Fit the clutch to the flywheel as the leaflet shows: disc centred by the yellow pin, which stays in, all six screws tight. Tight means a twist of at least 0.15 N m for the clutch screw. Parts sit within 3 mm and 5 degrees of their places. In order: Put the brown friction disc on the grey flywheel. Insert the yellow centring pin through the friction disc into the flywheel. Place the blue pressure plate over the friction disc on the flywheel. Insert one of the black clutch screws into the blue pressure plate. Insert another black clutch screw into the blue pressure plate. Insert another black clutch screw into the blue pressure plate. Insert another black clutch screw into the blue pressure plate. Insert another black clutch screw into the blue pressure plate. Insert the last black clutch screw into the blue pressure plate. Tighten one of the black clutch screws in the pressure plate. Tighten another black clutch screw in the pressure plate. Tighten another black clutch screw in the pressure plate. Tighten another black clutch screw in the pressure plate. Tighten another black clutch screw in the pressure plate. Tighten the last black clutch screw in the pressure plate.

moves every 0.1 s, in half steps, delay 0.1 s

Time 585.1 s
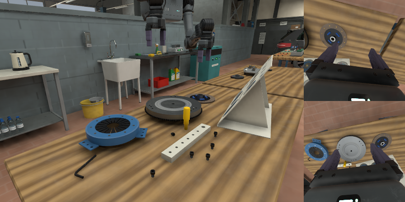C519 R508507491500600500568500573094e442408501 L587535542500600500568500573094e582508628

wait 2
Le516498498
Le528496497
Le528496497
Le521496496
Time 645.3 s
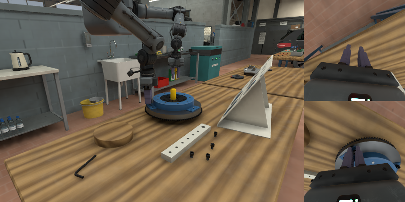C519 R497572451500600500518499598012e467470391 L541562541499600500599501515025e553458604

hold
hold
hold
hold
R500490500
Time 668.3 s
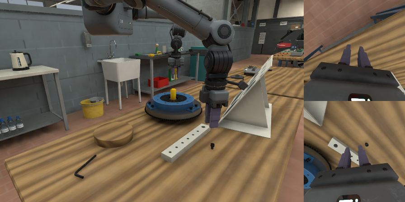C519 R552573386500600500519500402026e492463403 L541562541500600500599500515025e553458604

R501544466500480500500
R502536486499490497500
R500528496
R498518499
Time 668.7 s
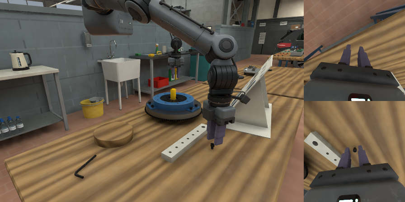C519 R553582377500600501537500407026e496472409 L541562541500600500599500515025e553458604

R500510500
R502504501
hold
R500500500
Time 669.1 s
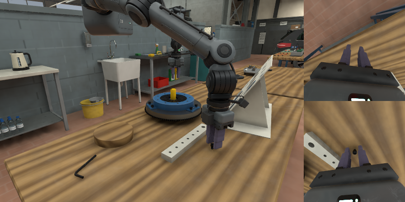C519 R552584377500600500537500407026e497474410 L541562541500600500599500515025e553458604

hold
R501500498500500500475
hold
hold
hold
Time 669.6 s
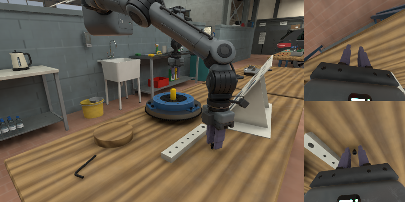C519 R553585377501600500537500407026e497474410 L541562541500600500599500515025e553458605

hold
hold
hold
hold
R499490502
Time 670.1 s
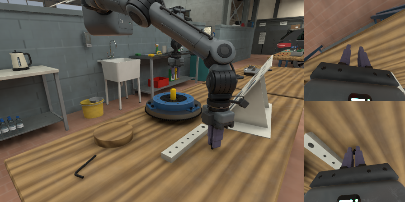C519 R553585377500600500537500407012e497474410 L541562541499600500599501515025e553458605

R499478506500498500500
R497462518500494500500
R493452536499488502500
R490446563501482503500
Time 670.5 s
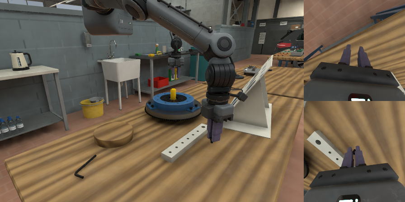C519 R552578380501600500540499408012e494469407 L541562541499600500599501515025e553458605

R489446587502476501500
R487450601500470500500
R484454608502466501500
R485454613502466501500
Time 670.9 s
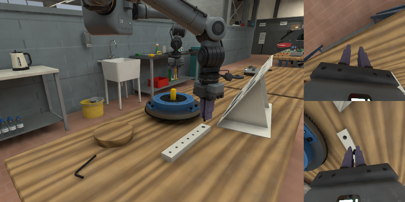C519 R550567400501600499557499418012e488458400 L541562541499600500599501515025e553458605

R485454611502468501500
R485460611501468503500
R485466613499466502500
R485476617500464500500e530478521
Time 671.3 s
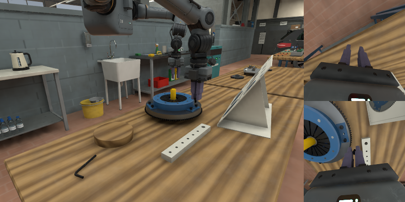C519 R546557424500600500576500435012e487451399 L541562541499600500599501515025e553458605

R482488618502464501500
R484496619502466501500
R484502619500466500500
R484504619500464500500
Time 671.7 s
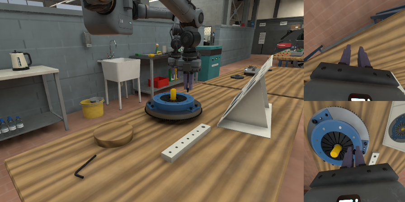C519 R543555451500600500591500458012e495449405 L541562541499600500599501515025e553458604

R485504617502464501500
R484514604502468501500
R487526586500474500500e546514556
R492538560500482500500e536518548
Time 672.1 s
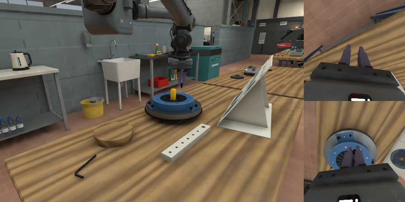C519 R540557475500600500598500483012e507451418 L541562541499600500599501515025e553458604

R496546535500490500500
R498544514
R500538504
R500530500
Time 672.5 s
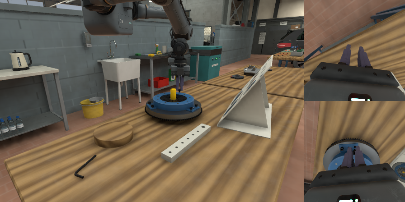C519 R539567482500600500599500489012e513456426 L541562541499600500599501515025e553458604

R499524497500502500500
R501520498500512500500
R502516501500528500500
R502510501500548500500
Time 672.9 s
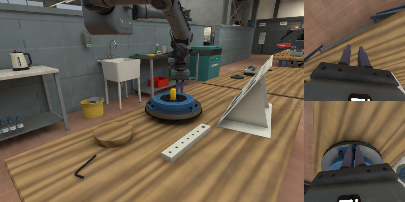C519 R539572481500600500599500485012e513460427 L541562541500600500599500515025e553458604

R503504499500564500500
R503504497500570500500
R502504496501566498500
R501504498500550500500
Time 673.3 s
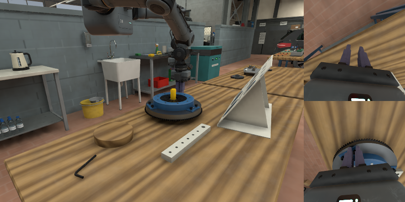C519 R540572481500600500580500439012e512464426 L541562541499600500599501515025e553458604

R501504498500532500500
R500504500500516500500
hold
hold
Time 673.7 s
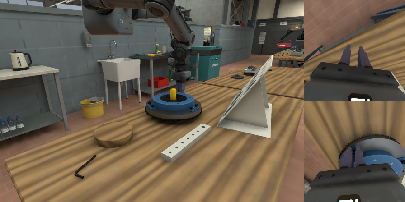C519 R540572481500600500565500424012e511466425 L541562541499600500599501515025e553458604

R500504500500500500514
hold
hold
hold
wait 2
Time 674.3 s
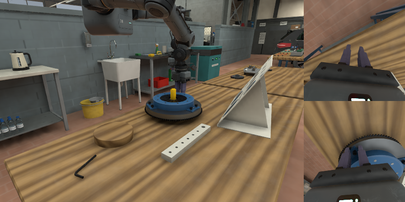C519 R540573481500600500565500424026e511467425 L541562541499600500599500515025e553458604

hold
hold
R500492500
R498482499
R500468500
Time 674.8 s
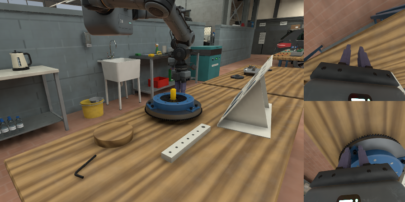C519 R540572481500600500565500424026e511466425 L541562541499600500599500515025e553458604

R501456498
R501444498
R500438500
R500440500e499460493
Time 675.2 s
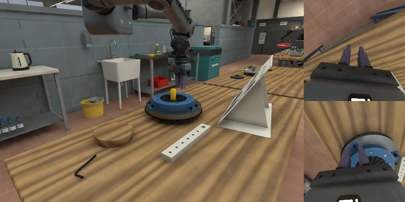C519 R540561481500600500565500424026e510461422 L541562541499600500599501515025e553458605

R500450500e498464495
R500464500
R499478502
R500492500
